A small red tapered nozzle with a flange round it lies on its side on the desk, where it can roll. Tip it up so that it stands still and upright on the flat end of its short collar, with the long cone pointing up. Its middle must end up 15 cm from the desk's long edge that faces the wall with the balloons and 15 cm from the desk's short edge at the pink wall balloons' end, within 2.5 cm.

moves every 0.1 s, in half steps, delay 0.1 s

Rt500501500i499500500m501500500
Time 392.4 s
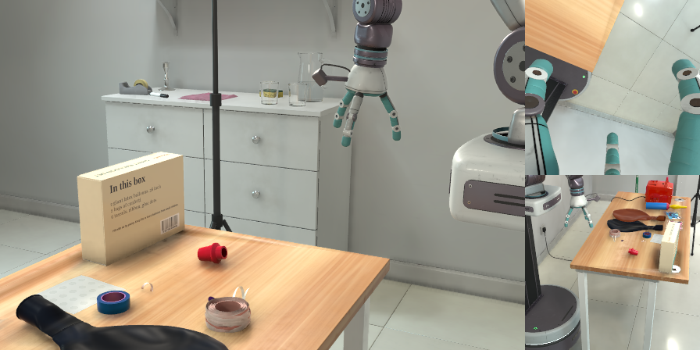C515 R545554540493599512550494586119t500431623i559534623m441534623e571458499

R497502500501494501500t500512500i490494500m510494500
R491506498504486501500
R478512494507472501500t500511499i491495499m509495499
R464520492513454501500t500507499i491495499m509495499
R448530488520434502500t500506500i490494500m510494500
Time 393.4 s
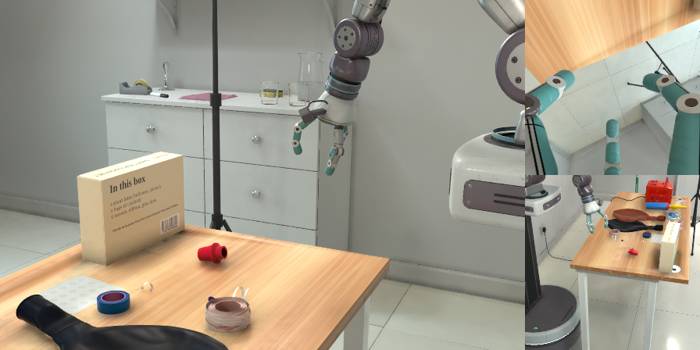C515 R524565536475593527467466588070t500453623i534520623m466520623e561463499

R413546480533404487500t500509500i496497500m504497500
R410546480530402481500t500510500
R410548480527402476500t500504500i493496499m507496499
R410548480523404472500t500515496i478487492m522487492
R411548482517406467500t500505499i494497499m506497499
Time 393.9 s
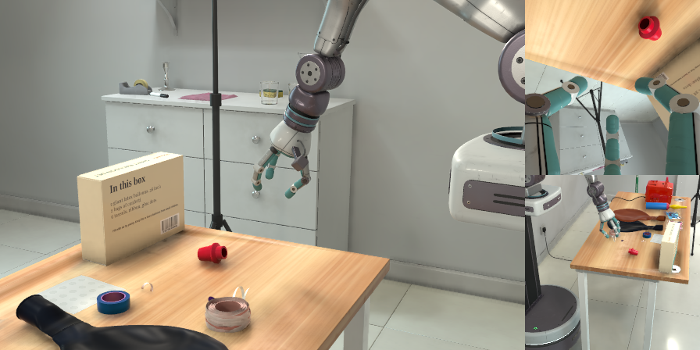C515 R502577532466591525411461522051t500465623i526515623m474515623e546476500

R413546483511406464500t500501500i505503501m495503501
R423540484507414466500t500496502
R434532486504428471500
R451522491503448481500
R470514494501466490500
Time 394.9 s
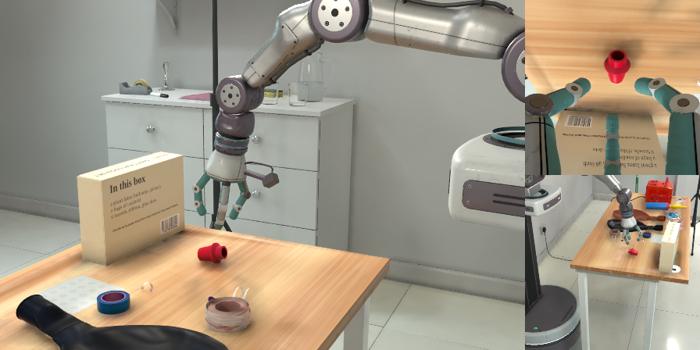C515 R479590527482598510419491442051t500468623i528516623m472516623e531501498

hold
R497510500
R490522502500502500500
R480542504499502499500
R473558506499502499500
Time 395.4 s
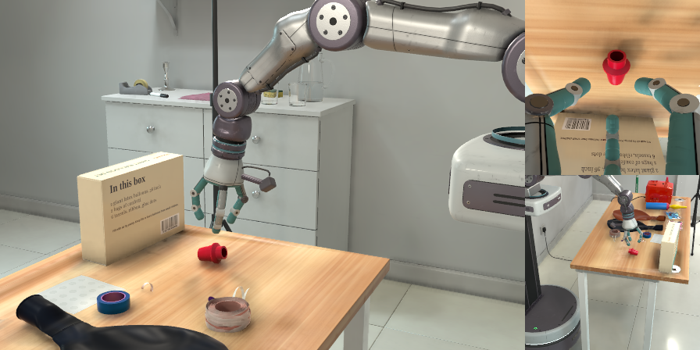C515 R478592527482598510419491443051t500468623i528516623m472516623e530505498

R478562504
R486554504500502500500
R494534503
R499520501
hold
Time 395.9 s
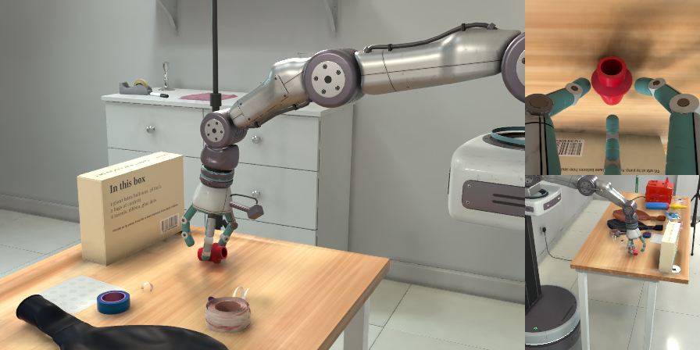C515 R473605528483598509418491444051t500468623i528516623m472516623e529526498

hold
hold
Rt500512500i490494500m510494500
hold
Rt500512500i490494500m510494500
Rt500502499i497498499m503498499
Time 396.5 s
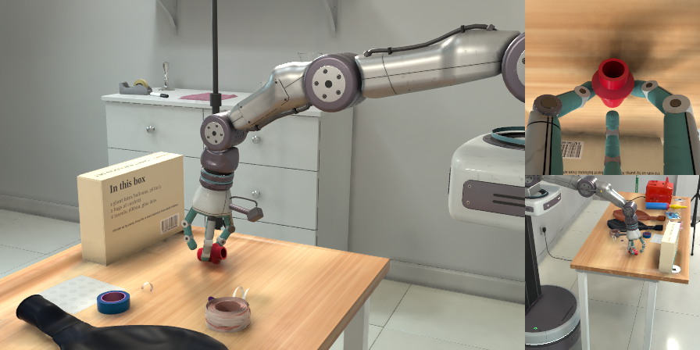C515 R473606528483598509418491444034t500478623i521512623m479512623e529527498

Rt500506498i493496497m506497498
Rt500507497i491495496m506496497
R503496500m506496497
R503490500t500507498i491495497m505497498
R503484500
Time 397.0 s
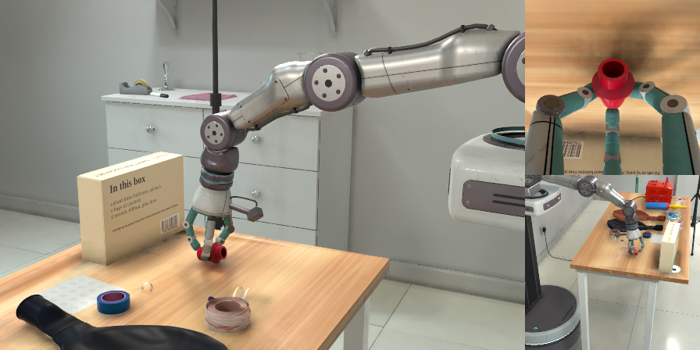C515 R473606528483598509418491444027t500479623i519511623m484509621e529527498

R503482500m504498499
R503486500
hold
R504498501500500500500
hold
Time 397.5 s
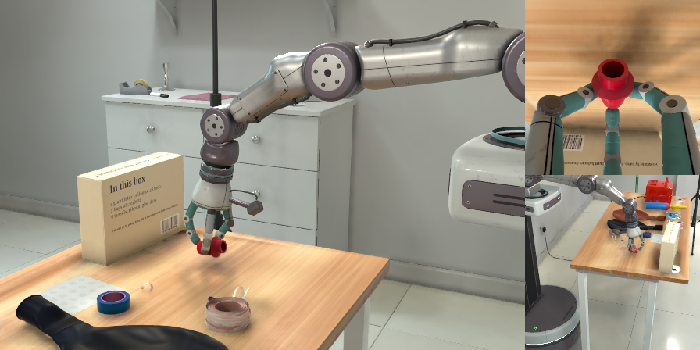C515 R473603528483598509418491444027t500479623i519511623m484509622e529523498

hold
R501498501
hold
R504498498499506501500
R508496497496518502500
R515496495492540500500
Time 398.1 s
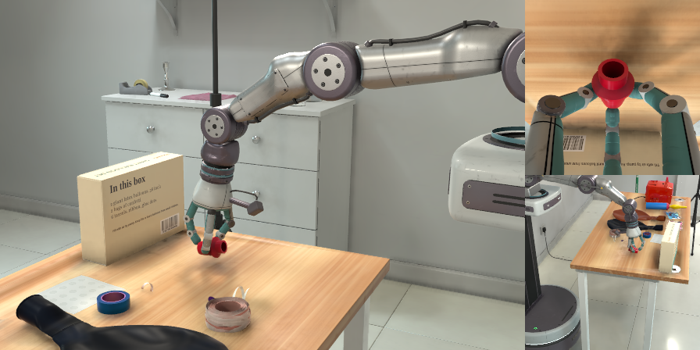C515 R473603528483598509416491446027t500479623i519511623m484509622e529523498

R524494492486566498500
R529492489483588498500
R533492487481598497500t500508497i491494497m505497498
R535492488483604495500t500509496i490494496m506496497
R535492488486604495500t500510496i489493495m508496496
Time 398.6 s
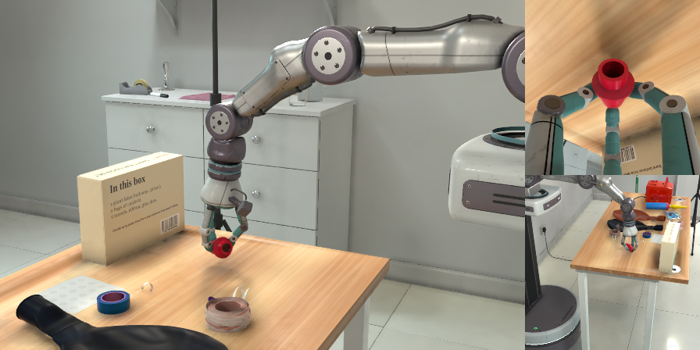C515 R480602525490599506401489510027t500480623i519511623m484509622e529517498

R533492487487606494500i489493495
R535492486488606492500i489493495
R535496486490606491500i489493495m507496497
R535496488492606490500
R535498488495606490500
